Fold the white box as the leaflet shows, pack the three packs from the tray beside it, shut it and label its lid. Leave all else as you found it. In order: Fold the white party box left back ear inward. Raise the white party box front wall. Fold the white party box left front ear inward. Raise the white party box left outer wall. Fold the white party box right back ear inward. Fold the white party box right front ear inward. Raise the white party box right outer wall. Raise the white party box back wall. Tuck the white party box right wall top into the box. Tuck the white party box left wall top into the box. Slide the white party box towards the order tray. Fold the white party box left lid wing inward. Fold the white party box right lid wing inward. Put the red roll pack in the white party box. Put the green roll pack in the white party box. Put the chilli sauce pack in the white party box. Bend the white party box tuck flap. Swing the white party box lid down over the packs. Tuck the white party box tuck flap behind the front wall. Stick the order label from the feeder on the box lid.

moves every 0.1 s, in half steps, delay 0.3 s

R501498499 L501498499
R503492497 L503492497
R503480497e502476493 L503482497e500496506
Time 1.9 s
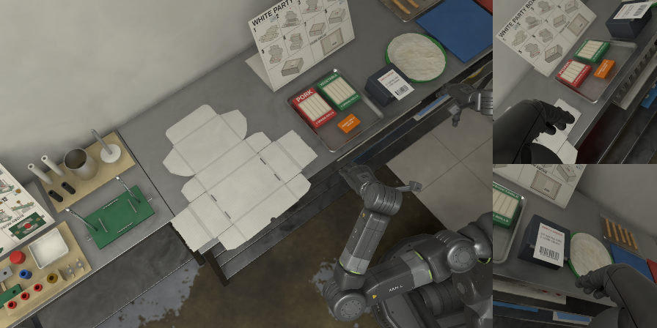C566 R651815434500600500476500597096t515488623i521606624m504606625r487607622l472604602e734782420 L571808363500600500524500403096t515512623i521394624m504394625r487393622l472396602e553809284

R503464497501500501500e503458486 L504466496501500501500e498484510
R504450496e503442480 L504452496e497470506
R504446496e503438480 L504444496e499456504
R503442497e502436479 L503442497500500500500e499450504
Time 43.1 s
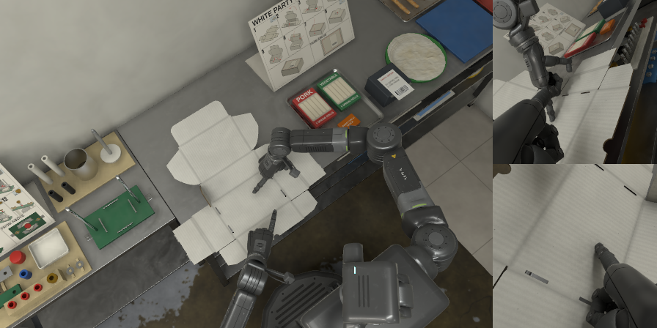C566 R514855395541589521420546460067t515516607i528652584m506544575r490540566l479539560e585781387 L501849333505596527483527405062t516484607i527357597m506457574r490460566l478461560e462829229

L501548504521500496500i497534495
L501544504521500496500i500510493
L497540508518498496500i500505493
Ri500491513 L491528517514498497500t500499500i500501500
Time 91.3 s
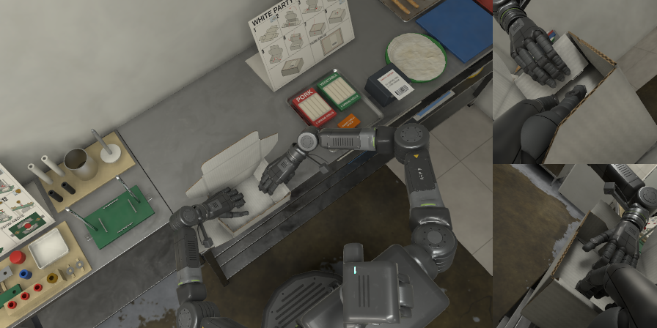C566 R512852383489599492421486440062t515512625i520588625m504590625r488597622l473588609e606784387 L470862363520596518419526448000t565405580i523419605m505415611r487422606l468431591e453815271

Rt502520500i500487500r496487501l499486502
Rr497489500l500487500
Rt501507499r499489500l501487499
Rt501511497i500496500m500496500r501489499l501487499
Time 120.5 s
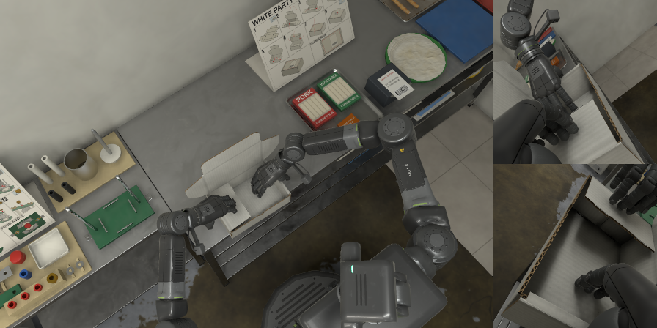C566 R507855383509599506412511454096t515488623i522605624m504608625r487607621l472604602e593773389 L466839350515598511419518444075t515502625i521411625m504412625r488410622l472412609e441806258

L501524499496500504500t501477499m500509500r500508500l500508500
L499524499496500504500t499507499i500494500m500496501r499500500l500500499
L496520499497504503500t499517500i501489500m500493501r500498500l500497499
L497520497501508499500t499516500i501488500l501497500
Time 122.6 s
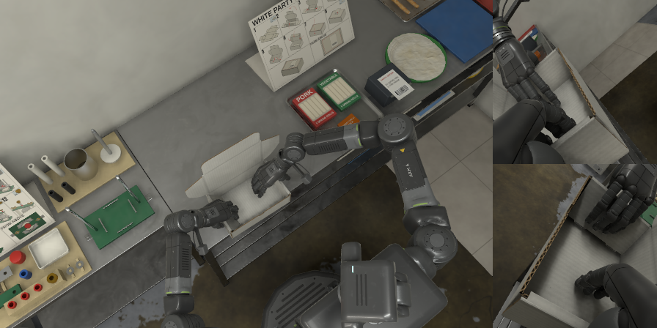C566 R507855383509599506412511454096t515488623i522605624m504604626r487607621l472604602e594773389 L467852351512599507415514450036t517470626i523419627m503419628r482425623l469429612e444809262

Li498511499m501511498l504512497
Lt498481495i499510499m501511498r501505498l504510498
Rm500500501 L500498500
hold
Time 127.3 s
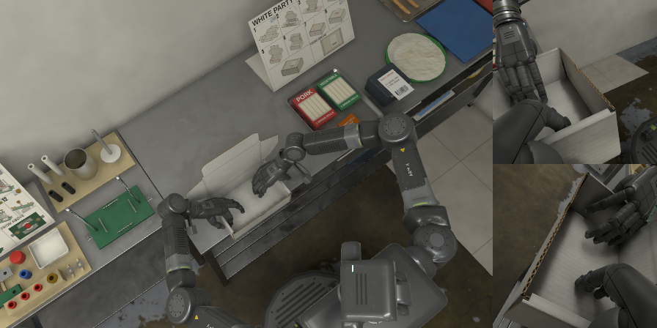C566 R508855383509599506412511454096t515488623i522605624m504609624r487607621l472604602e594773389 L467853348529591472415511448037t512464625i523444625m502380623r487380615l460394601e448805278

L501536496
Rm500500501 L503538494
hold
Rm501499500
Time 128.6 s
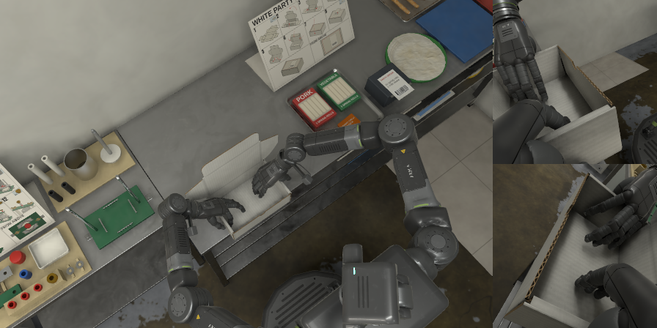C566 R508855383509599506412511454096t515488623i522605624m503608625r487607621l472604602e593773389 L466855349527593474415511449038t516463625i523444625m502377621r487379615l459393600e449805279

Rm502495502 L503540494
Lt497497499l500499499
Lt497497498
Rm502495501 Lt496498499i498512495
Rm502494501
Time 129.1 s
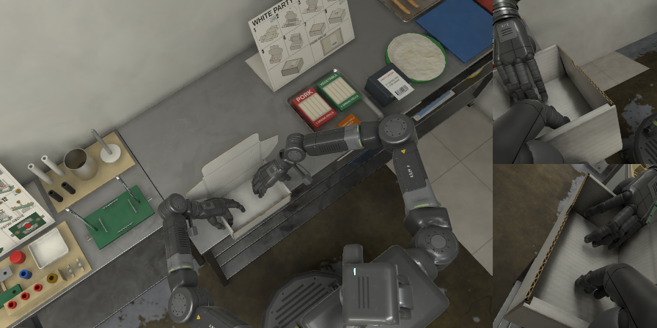C566 R508855383509599506412511454096t515488623i522605624m503608625r487607621l472604602e593773389 L466855349527593475415511449038t517463625i523444625m502377621r487379615l459393600e449805279

Lt496492497i498510495
Rt500508502i499498501m501494501r500497500l500498501 L497536489t496492497
R506502503497496500500t500510501i499495501m500494500r500494500l500497502 Li498510495
R510496504494494506500t500509501i500496501m500495500
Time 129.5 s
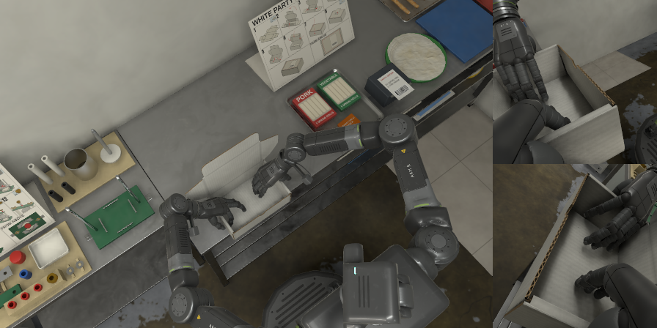C566 R508855383509599506412511454096t515488623i522605624m504607625r487607621l472604602e593773389 L467856350527593476415511449041t516469626i523448623m502377621r487379615l459394601e449806279

R510488507493494510500t500505500i500494500m500495500r500495500
R506484506493494513500t500505500i500495500m500495500r500494500l500497501
R506486503493494513500t500505500i500496500m500495500r500494500l500497502
R508494500493492510500t500506500i500495500m499495500r500494500l500498501
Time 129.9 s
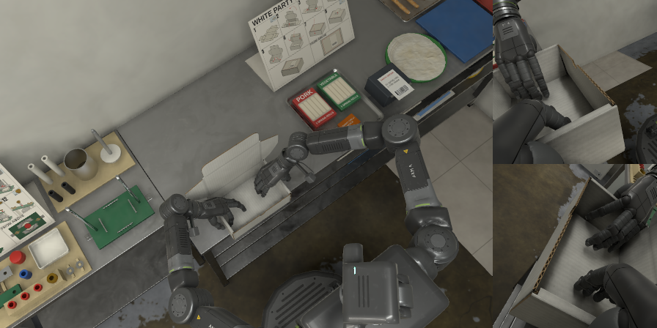C566 R510854383506600504413507452088t515498624i521601625m504602625r487601621l472602604e596774389 L467856350527593476415511449041t515469625i523448623m502377621r487379615l459394601e449806279

R511498497494492508500t500506500m499495500r500494500l500503499
R513504493496490507500t500506500i500496500m500495500r500494500
R513506490494490506500t500505500i500496500m500495500r500494500l500498501
R511508492496490504500t500504500i500495500m500495500r500494500l500496502
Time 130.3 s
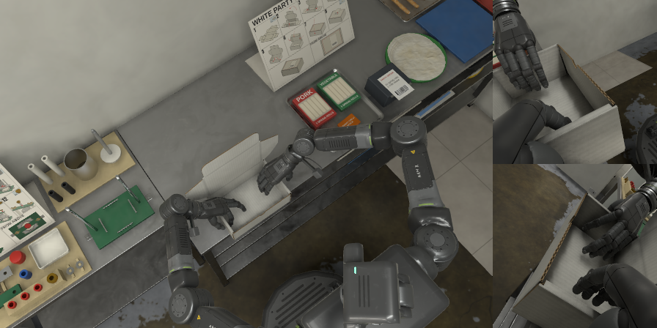C566 R512852383497600499416497447074t515505624i521593625m504595625r487593621l472600605e603778389 L467856350527593476415511449041t515469625i524448623m502377621r487379615l459394601e449806278

R507506496497494503500t500504500i500496500m500495500r500495500l500496502
Rt500504500i500495500m500495500r500495500l500496502
Rt500504500i500495500m500495500r500495500l500496502
Rt500503500i500495500m500495500r500495500l500496502
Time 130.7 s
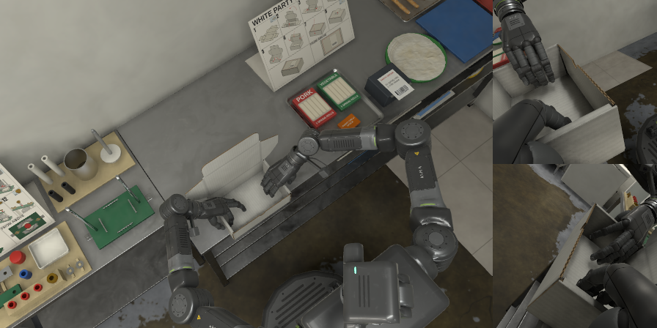C566 R515853381493600496419492441063t515511624i521588625m504589625r487585621l473597606e606780388 L467856350527593476415511449041t515469625i524448623m502377621r487379615l459394601e449806278

Rt500503500i500495500m500495500r500495500l500496502
Rt500503500i500495500m500495500r500495500l500496501
Rt500503500i500495500m500495500r500495500l500495501
R496500501t500503500i500495500m500495500r500495500l500495500
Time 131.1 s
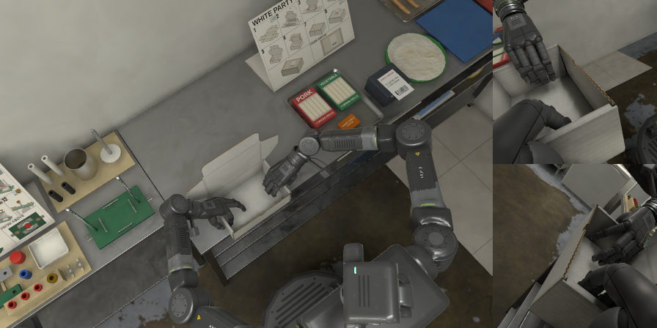C566 R515853381493600496419492441054t515514624i521582625m504583625r487580621l473592608e606781388 L467856350527593476415511449041t515469625i524448623m502377621r487379615l459394601e449806278

Rt500503500i500495500m500495500r500495500l500495500
Rt500503500i500495500m500495500r500495500l500496500
Rt500503500i500495500m500495500r500495500l500495500
Rt500504500i500495500m500495500r500495500l500495500
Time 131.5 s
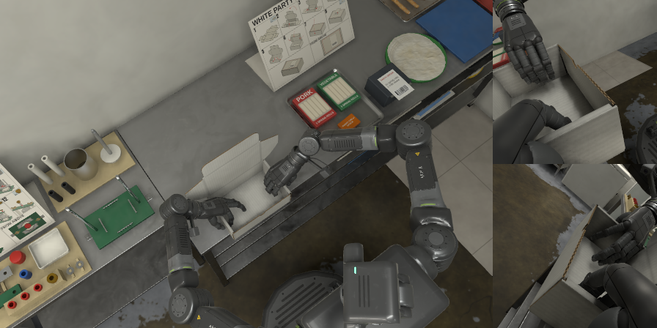C566 R515853381493600496419492442044t515518624i521576626m504577625r488574621l473585609e606781388 L467856350527593476415511449041t515469625i524448623m502377621r487379615l459394601e449806278

Rt500504500i500495500m500495500r500495500l500495500
Rt500504500i500494500m500495500r500496500l500495500
Rt500504500i500494500m500495500r500495500l500495500
Rt500504500i500494500m500495500r500496500l500495500
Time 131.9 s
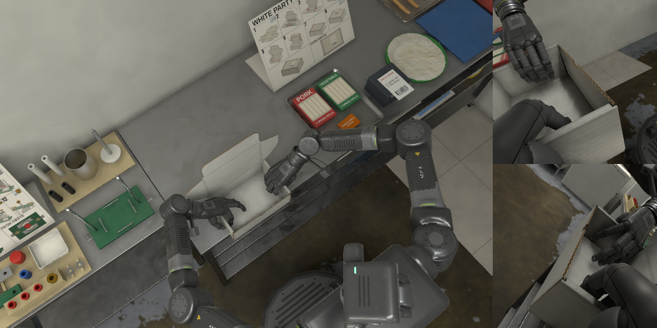C566 R515853381493600496419492441034t515522624i521570626m504571625r488567621l473579609e606781388 L467856350527593476415511449041t515469625i524448623m502377621r487379615l459394601e449806278

Rt500504500i500494500m500495500r500495500l500495500
R494504503t500504500i500494500m500495500r500495500l500495500
R493504504t500505500i500494500m500495500r500495500l500495500
Rt500505500i500499500m500495500r500501500l500495500
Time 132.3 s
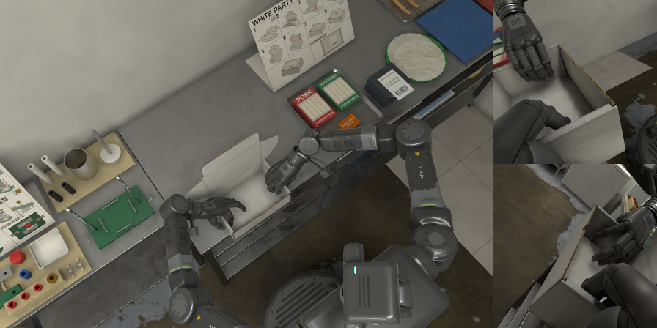C566 R515853381493600496419492441022t515526624i521562626m504564625r488562621l473573609e606781388 L467856350527593476415511449041t515469625i524448623m502377621r487379615l459394601e449806278

R496502504t500505500m500495500r500502500l500495500
Rt500505500m500495500l500495500
Rt500505500m500500499l500495500
Rt500505500l500495500
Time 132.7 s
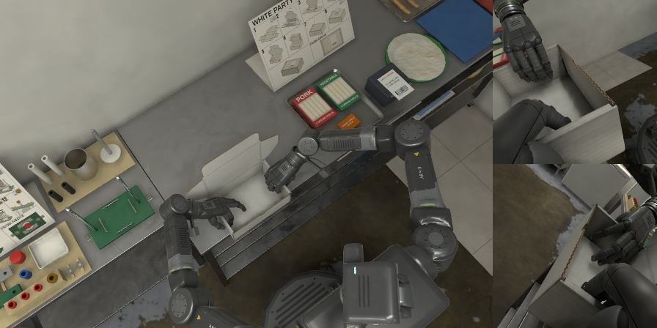C566 R514853381493600496419492441012t515532624i521559626m504558625r488559622l473567609e605781388 L467856350527593476415511449041t515469625i524448623m502377621r487379615l459393600e449806279

Rt500504499i500496499m500497499r500499500l500494500 L497534489
Rt501516494i500490497m500492498r500498499l500492500 L497526489
Rt503527487i499483493m501488496r500496499 L497516489
Rt504532483i499482492m501488494r500496498l501497499 L497506489
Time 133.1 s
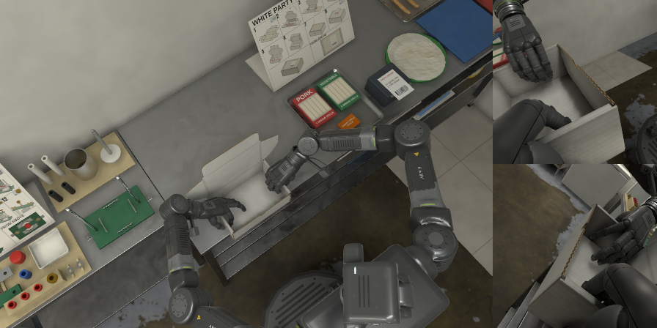C566 R514853381493600496419492441008t515536625i521559626m504559625r488560622l472561609e605781388 L467856350527593476415511449041t515469625i524448623m502377621r487379615l459393600e449806279

Rl501496499 L497498489
Rt504532484m500488495 L496492490
Rt503532484i499483492r501498500l501497499 L497488491
Rl501496499 L499488493
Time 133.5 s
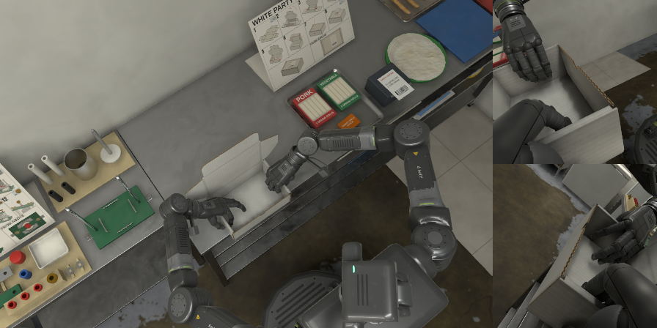C566 R514854381493600496420492441003t516538624i521556625m504556625r487557621l472557610e605781388 L467855349527593474415510448041t514469625i523448623m502377621r487379615l459393600e449806278

R503500500 L499490493
R503494500e501490501 L499490493
R503488500 L496486493
R492488497 L486486491
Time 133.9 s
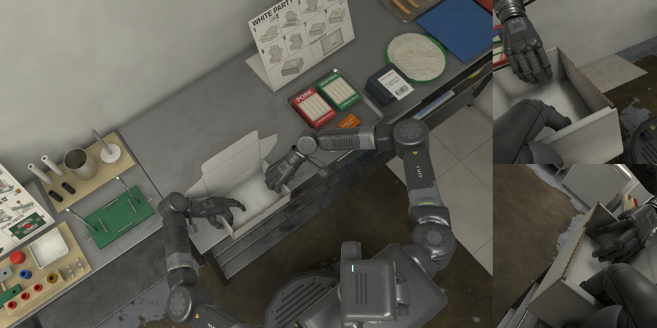C566 R513853382493600496420492441003t516538624i523556625m503556626r488557621l472556610e605781388 L467853349528592472415510448041t513469625i523447623m502377621r487379615l459393600e449805279

R479488495r500497499l502496499 L475488491
R465492495 L459492489
R455494494 L448496487
R448496492 L444498485500498500500
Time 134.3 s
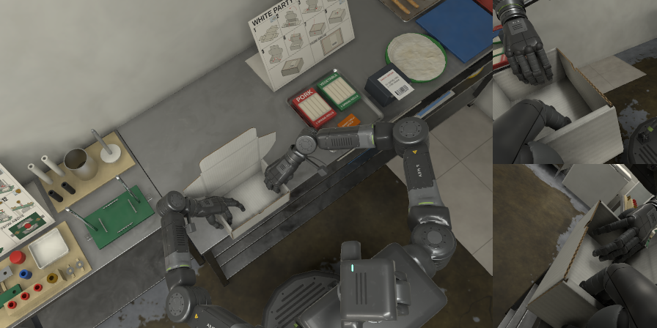C566 R511851381494600495420492441003t516538624i524556625m503556626r488557621l472557610e603779389 L465850348529591471415510448041t513469625i523447623m502377621r487379615l459393600e448804279

R448496492 L444498485
R448498492e448500495 L444498485
R451498492 L446496485
R468498495m501488494r500496499l502495498 L463496488
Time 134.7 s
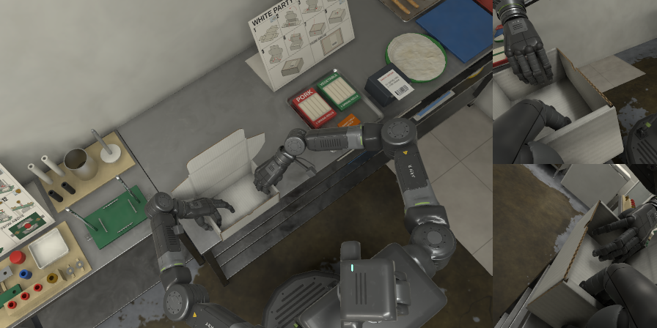C566 R502850379494600495420492441003t516538624i524556625m503556626r488557621l473557610e597780388 L456850347529591470416510447041t513469625i523447623m502377621r487379615l459393600e447801280

hold
hold
hold
B501498500
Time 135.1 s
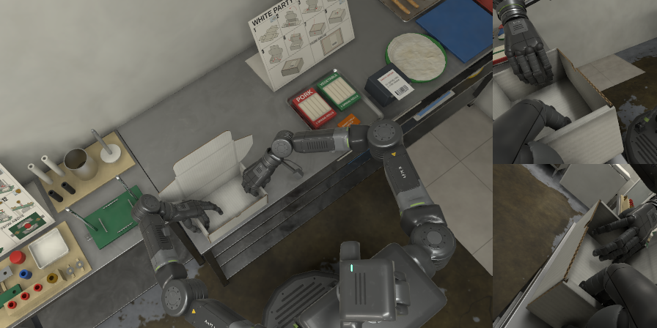C566 R493850378494600495420492441003t516537624i524555625m503556626r488557621l473556610e587780387 L448849345530591471416510447041t513469625i523447623m502377621r487379615l459393600e447797283

L497500494 B505489500
B512477500
Rr501495498l503496498 B518465500
B523455500
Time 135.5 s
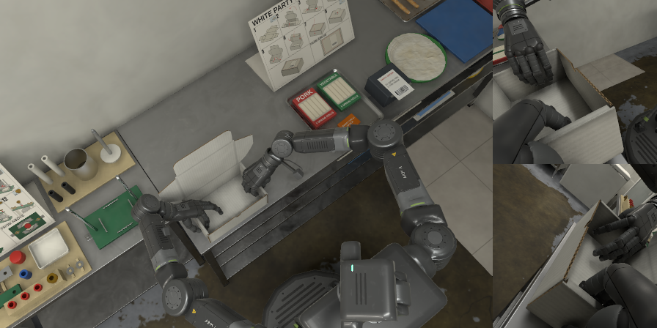C566 R494850378494600495420492441003t516537624i524555625m503556626r488557621l473556610e587780387 L448849345529591471416510447041t513469625i524447623m502377621r487379615l459393600e447797283

B526448500
Ri496483493l501498499 B527446501
R503498500 B527447501
B525451500
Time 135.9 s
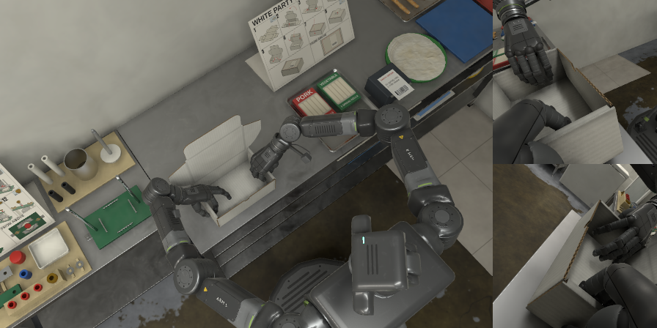C566 R504850398494600495420492441003t516537624i524555625m503556626r488556621l474556609e598780407 L458849365529591471416510447041t513469625i524447623m502377621r487379615l459393600e457797303

R500496497t504532484i500484493 B521457500
B516467500
B511479500
hold
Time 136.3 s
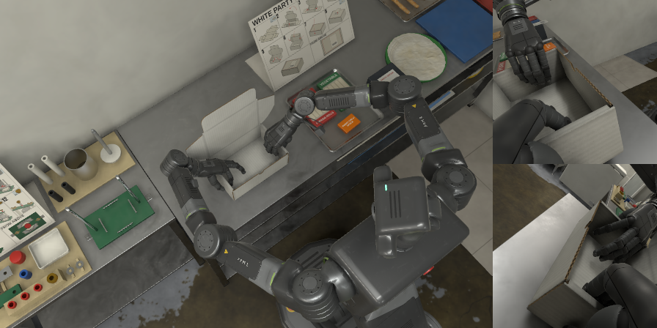C566 R514850417494600495420492441003t515537624i519556625m503556626r488557621l473557609e606780424 L468849385529591470416510447041t513469625i523447623m502377621r487379615l459393600e466797320

hold
hold
hold
hold
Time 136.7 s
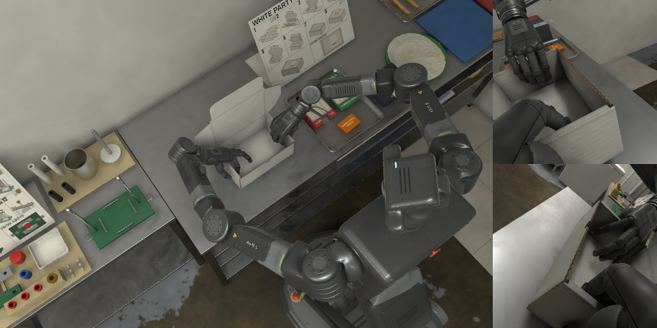C566 R518850425494600495420492441003t515537624i520556625m503556626r488557621l473557609e611780434 L472849392529591470416510447041t513469625i524447623m502377621r487379615l459393600e471797329

hold
hold
Ri500485493m502487493l500498499
hold
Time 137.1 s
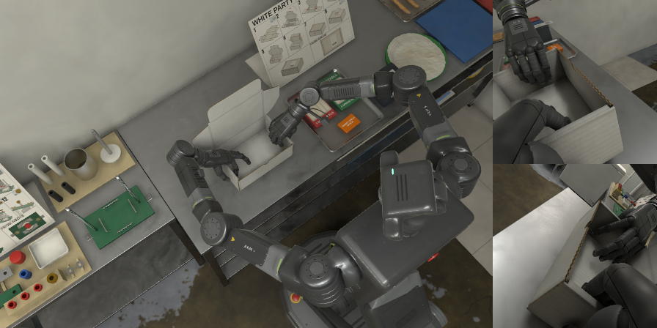C566 R517850424494600495420492441003t515537624i520556625m503556626r488557621l473557609e611780434 L472849391530591471416510447041t513469625i524447623m502377621r487379615l459393600e471797329

hold
Ri498484493m501488494
R501500499500500500500 L501502499
R500506497 L500508497
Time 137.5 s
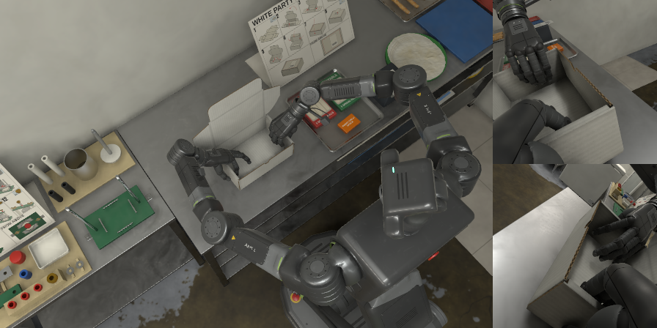C566 R517850424494600495420492441003t516537624i522556625m504556626r488557621l473557609e611780434 L472849391529591471416510447041t513469625i523447623m502377621r487379615l459393600e471797329

R499510496 L497512494
R499510496 L496516493
R499510496 L497516494
R500510497503502500500 L497516494500498500500
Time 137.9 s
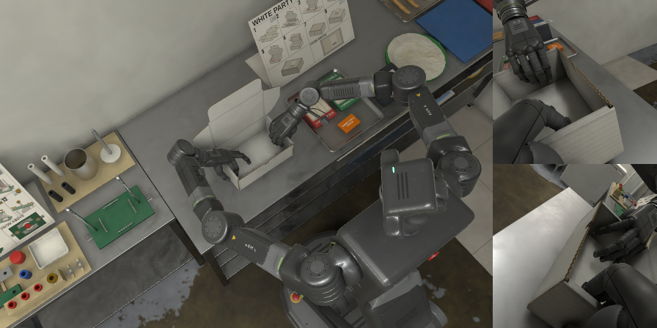C566 R517851424494600495420492440003t516537624i520556625m505556626r488556621l473557609e610780434 L471851391529591471416510447042t513469625i523448623m502377621r487379615l459393600e471797330

R500510497 L500518494
R500510500501500499500 L500520494
L500520494
hold
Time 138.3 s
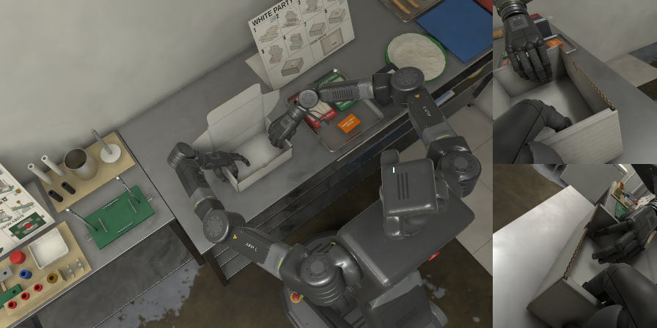C566 R517853423494600496420493440003t516537624i520556625m505556626r488556621l473557609e610782433 L471854391529591471416510446041t512469625i523448623m502377621r487379615l459393600e472798330

hold
hold
Ri500485494r500495498 L500514494
R499500501t501517494i500492497m500494497r500497499l500499500 Lt500496499i499505498
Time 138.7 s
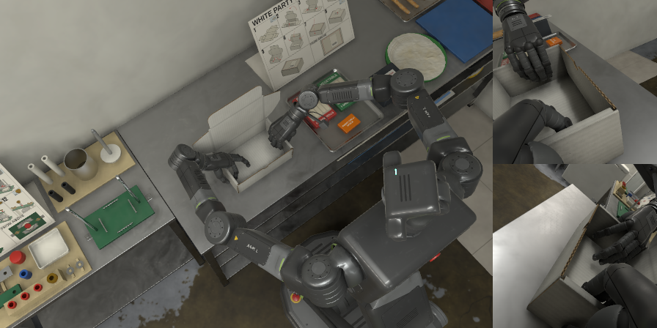C566 R517854423494600496421493440003t516537624i520556625m505556626r488556621l473556609e609782433 L471855391528593474416510447041t512469625i523448623m502377621r487379615l459393600e472799330

R499498501t499500500i499500500m500499500r501500500l499500500 Lt499500500i499500500l500499500
R500496500t500499500i499501500m500501500r500501500l500501500 Lt500501500i500499500m500499499r500499499
R501494501t500499500i499502500m500502500r500502500l500502500 Lt499502500i500498500m500498499r500498498l500498499
R500486503t500499499i500502499m500502499r500502500l500503500 L502512493t500502500i501498500m500497498r500497498l500497498
R499476501t500498499i500502499m500502499r500503500l500503500 L502510493t500503500i501497500m500497498r500496498l500497498
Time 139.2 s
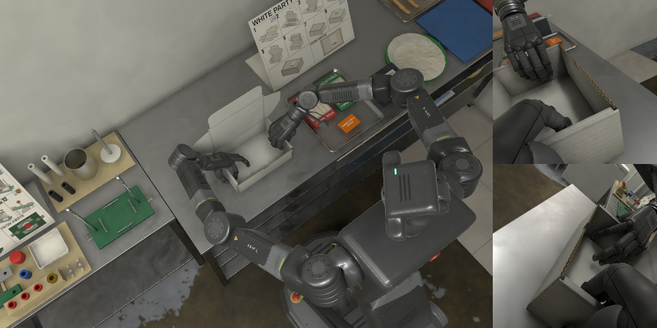C566 R517853423494600496420493440006t516536624i521557625m505556626r488556621l473557609e609782433 L471855391527593474416510447043t513470625i523447623m502377621r487379615l459392600e472799330

R499464501t500492500i500509500m500509499r500509500l500508500 L502502493t501509499i500488501m501502498r500498498l505497498
R499452501t500487501i500513501m500513500r500509500l499514500 L502492493t502514499i499482502m501508501r501503501l507500500
R497442500500502500500t499484501i500517501m499517500r500513500l500515501e504462507 L503478492494498497500i499479502m501511503r501506503l508503502
R496438496500504500500t499485500i501514500m499514500r500515500l500515500 L503460492503494503500i498485501m501511504r501507504l507504503
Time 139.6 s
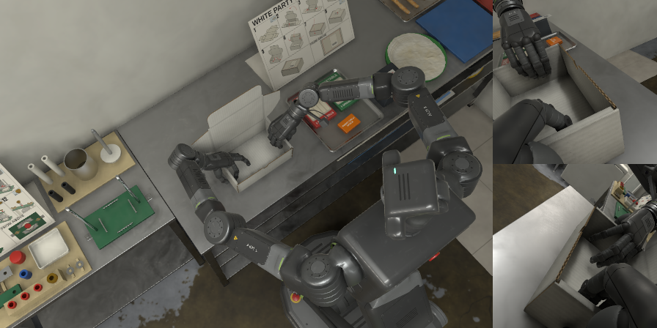C566 R517850423494600496420493440011t516534624i520560625m505560625r488560621l473560609e609781433 L470855392527593474416510447049t513473625i524444623m502374619r487376613l459389598e472799330

R489438489501512499500i501508500l500510500 L503446489511490509500i498492500m501509504r500507503
R480438480503520494500 L506440486518488513500m500507503r500506503
R472452477503528494500 L503438489518484513500m500506502r500505503l502504503
R469474480501536496500l500501500e473448495 L497440491514478512500m500506501r500505503l502505503e471488436
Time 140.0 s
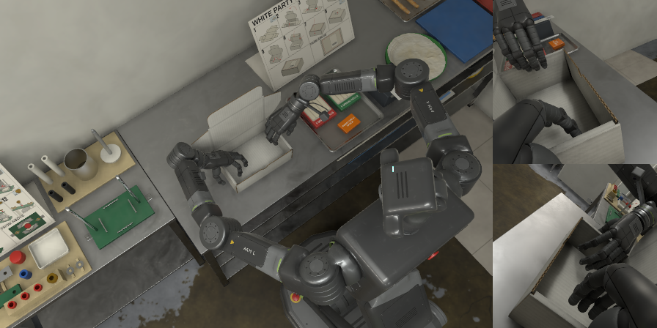C566 R516839424495600496419493442047t515516624i521579626m504578625r488577621l473579609e611774435 L470850391526593475417509445067t515486624i522422625m504387622r488382616l469392600e470799326

R466494483500540497500e468450492 L492440494507472507500m500505501r500505503l502505503
R466500483500540497500 L487442496501466504500m500505500r500505502l501504502
R466504480501540499500 L480446494499460501500m500504500r500504502l500503501
R466504480501542499500 L472454488496458499500m500505500r500504501l500503502
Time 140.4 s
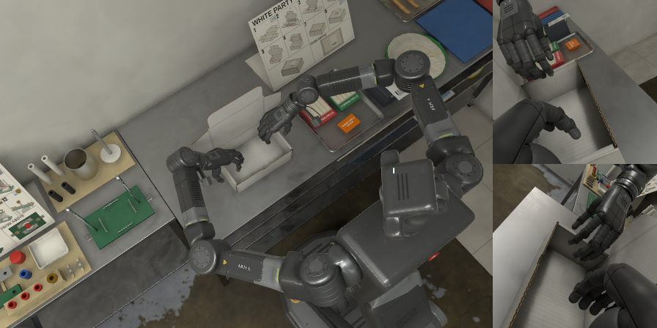C566 R509832419498600499407498464052t515513624i521580626m504580625r488580621l473583609e606761434 L469837389520597489426508434063t515487624i521420625m504395625r488390620l472398604e462798307

R466502480501542499500 L466460483494460497500m500504500r500504500l500503502
R466502483500542497500e445466472 L461466480494460497500m500505500r500505500l500504502
R468520484499540499500e454504481 L458468480494460497500m500504500r500504500
R473552487500536500500e463552491 L459470481493460498500m500505500r500504500l500503501
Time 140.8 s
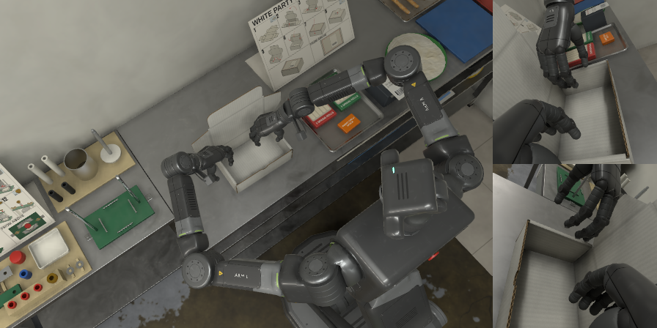C566 R502833416499600500401499488052t515513624i521580626m504580625r488580621l473583609e598753432 L465828388522597493444506417061t515487624i521420625m504400625r488395622l472401605e459795301

R476578490500532500500e472592497 L461466482494462500500m500504500r500504500l500501500
R482600493500532500500e475618494 L461470482496462499500m500505500r500505500l500501500
R486592494500524500500e478598488 L458470485494460497500m500504500r500505500l499500500
R494562497501512501500e487560490 L455474491496460496500m500505500r500505500
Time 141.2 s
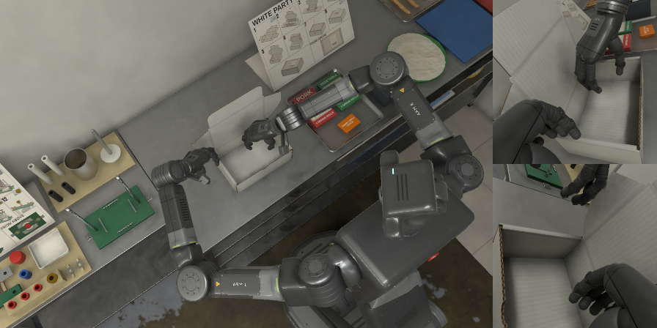C566 R496840413501600500401501515052t515513624i521580626m504580625r488580621l473583609e588752427 L456822384525597495470503405058t515487624i521420625m504406625r488400622l473409608e457792293

R500538500e493532493 L452476499497460497500m500504500r500504500l499501500
R504528501e499522496 L452482508499460496500m500505500r500504500l499502500
R506524500e496516496 L449484516501460496500m500504500r500504500l499500499
L446488522501460496500m500505500r500504500l499501499
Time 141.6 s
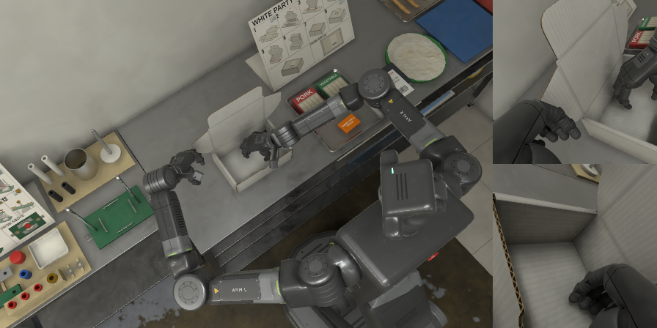C566 R493856412501600500404501528052t515513624i521580626m504580625r488580621l473583609e584771426 L446817382529596500498500400055t515487624i521420625m504412625r488406621l473412610e456788287

Ri500502500 L444490526500460494500m500504500r500504500l500501499
Rt501501501 L446488527500460494500m500503500r500505500l500500499
Ri500503500 L457490522501468496500m500502500r500505500l499498498
Rt501502501 Lr499505500
